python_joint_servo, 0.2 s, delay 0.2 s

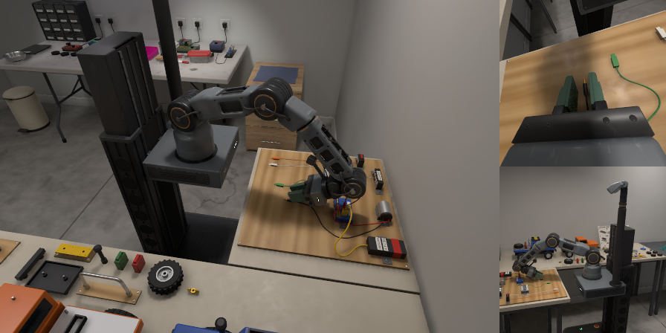R joints 16 63 70 -9 108 -7, 436 -140 41, -88 10 -47, 11 99 0, 22. Torso joints 473. Base. Camera 428 -839 707, -15 76 -63, 98 19 -1
arm.servo_j([0.283, 1.108, 1.227, -0.163, 1.880, -0.130])
arm.gripper.move(0.022)
torso.move(0.473)
base.move(0.000, 0.000, 0.000)

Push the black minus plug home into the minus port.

arm.servo_j([0.281, 1.153, 1.205, -0.164, 1.858, -0.128])
arm.gripper.move(0.018)
